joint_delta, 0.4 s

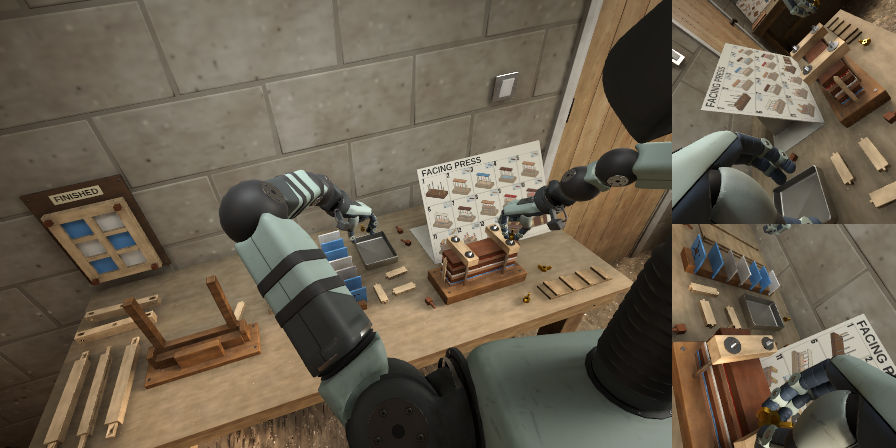R joints 127 43 47 106 31 -7 -65, 534 -156 205, 1 0 -100, 74 67 1, 7, tips 11 27 104, 21 45 105, 5 47 105, -8 36 47. L joints 131 33 25 85 7 -35 -75, 581 208 219, 1 0 -100, -54 84 0, 41, tips 13 -12 105, 20 -66 105, 5 -66 105, -8 -34 55. Torso joints 748. Base. Camera -93 236 779, 79 4 -61, -4 -99 -12

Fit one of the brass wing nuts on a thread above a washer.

R404382488201426281369493t503514496i498493497m500493497r500500500 L503501499504501502500501t500500500i500500500m500500500r500500500 B500500500
